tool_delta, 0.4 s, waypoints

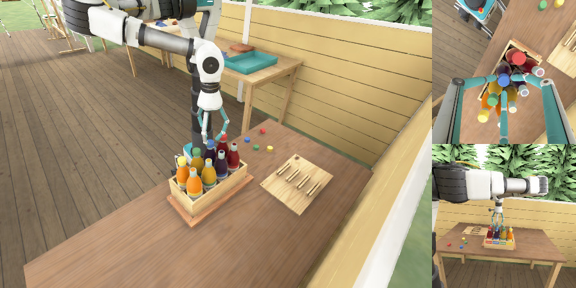R -15 488 594, 0 100 0, 67 0 -74, 40, tips 0 -27 199, 23 13 200, -23 13 199. Base. Camera 721, 1 66 76, 100 -2 0

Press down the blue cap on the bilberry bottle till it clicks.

R500499518500500500501t500501500i500500499m500500500 B500500500
